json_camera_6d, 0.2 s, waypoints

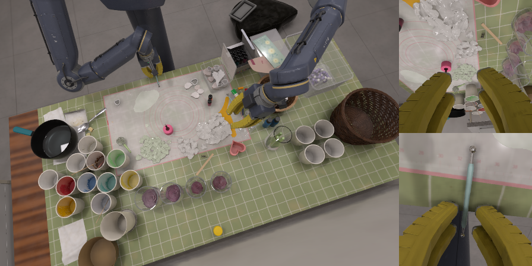R -231 -310 1065, 3 28 96, -95 30 -6, 21. L 121 -49 714, -44 35 83, 22 93 -28, 31. Camera 931, -3 -29 -96
{"right": {"position": [-0.231, -0.310, 1.065], "rotation": [0.307, 0.910, -0.280, -0.951, 0.303, -0.060], "gripper": 0.021}, "left": {"position": [0.121, -0.049, 0.714], "rotation": [0.872, -0.054, 0.487, 0.216, 0.935, -0.283], "gripper": 0.031}}

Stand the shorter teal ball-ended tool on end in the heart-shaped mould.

{"right": {"position": [-0.235, -0.321, 1.072], "rotation": [0.306, 0.910, -0.280, -0.951, 0.302, -0.060], "gripper": 0.020}, "left": {"position": [0.121, -0.049, 0.714], "rotation": [0.872, -0.055, 0.487, 0.217, 0.934, -0.283], "gripper": 0.030}}
